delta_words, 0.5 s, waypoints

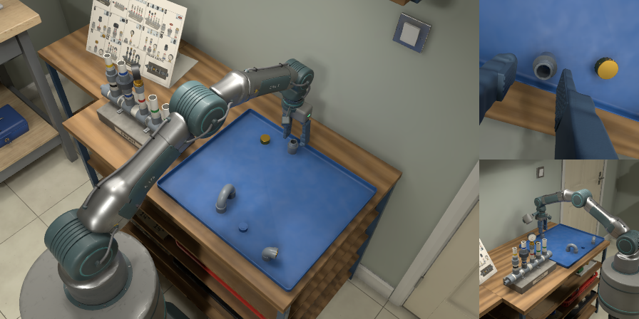R 172 1135 1028, 0 100 0, -80 0 60, 50. Base. Camera 1209, 1 78 63, 100 -1 0

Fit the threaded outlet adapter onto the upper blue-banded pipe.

R right 3 down 44 near 2 B500500500
